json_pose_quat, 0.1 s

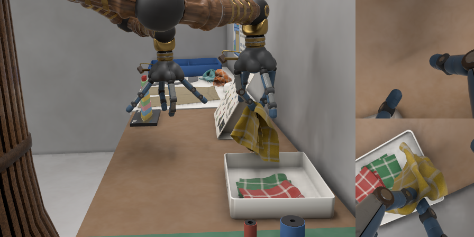R 762 17 230, 1 0 -100, 96 29 1, 1, tips 0 -9 179, 116 0 177, 0 11 181, -116 0 177. L 470 235 174, 0 0 -100, -34 94 0, 70, tips 0 45 179, 144 0 159, 0 -45 179, -146 0 158. Base. Camera 589 -1220 522, -6 97 -26, 100 5 -4
{"right": {"position": [0.762, 0.017, 0.230], "rotation": [0.007, 0.597, 0.802, 0.003], "gripper": 0.001, "thumb": [0.000, -0.009, 0.179], "index": [0.116, 0.000, 0.177], "middle": [0.000, 0.011, 0.181], "ring": [-0.116, 0.000, 0.177]}, "left": {"position": [0.470, 0.235, 0.174], "rotation": [0.001, 0.175, -0.985, 0.002], "gripper": 0.070, "thumb": [0.000, 0.045, 0.179], "index": [0.144, 0.000, 0.159], "middle": [0.000, -0.045, 0.179], "ring": [-0.146, 0.000, 0.158]}, "base": [0.000, 0.000, 0.000]}

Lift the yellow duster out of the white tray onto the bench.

{"right": {"position": [0.746, 0.013, 0.230], "rotation": [0.004, 0.600, 0.800, 0.000], "gripper": 0.000, "thumb": [0.000, 0.016, 0.161], "middle": [0.000, -0.028, 0.151]}, "left": {"index": [0.147, 0.000, 0.157], "middle": [0.000, -0.044, 0.179], "ring": [-0.145, 0.000, 0.157]}}
